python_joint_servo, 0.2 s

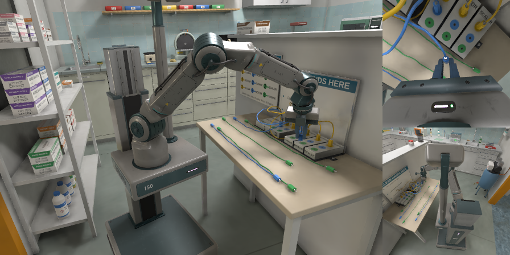R joints -26 41 39 84 -16 53 -54, 402 502 803, -8 25 -96, 89 46 4, 14. Torso joints 320. Base. Camera 884 -295 1193, -79 48 -37, 53 84 -5
arm.servo_j([-0.454, 0.716, 0.689, 1.470, -0.274, 0.925, -0.937])
arm.gripper.move(0.014)
torso.move(0.320)
base.move(0.000, 0.000, 0.000)

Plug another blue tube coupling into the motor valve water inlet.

arm.servo_j([-0.382, 0.730, 0.749, 1.528, -0.166, 0.748, -0.904])
arm.gripper.move(0.000)
